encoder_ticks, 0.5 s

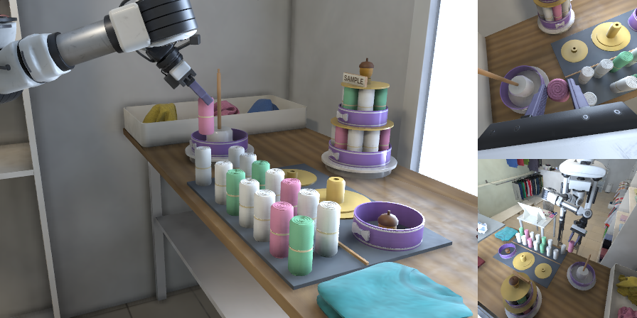R joints 50 108 -89 123 -116 89 101, 762 23 221, 59 -30 -75, -44 -90 1, 41. Torso joints 646. Base. Camera 33 -964 449, 62 72 -31, 76 -65 0
2616,3272,1032,3451,729,3063,3202,41,646,0,0,2048

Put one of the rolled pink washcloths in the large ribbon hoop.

2421,3240,980,3282,694,3019,3136,30,646,0,0,2048
